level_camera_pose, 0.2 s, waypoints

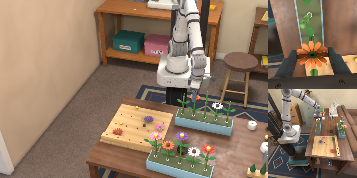R 307 1074 1417, 0 100 1, -34 1 -94, 58. Base. Camera 1279, -2 58 81, 100 3 0
R577768604500600501466501406058 B500500500

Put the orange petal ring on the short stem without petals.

R577772605500600501466501406055
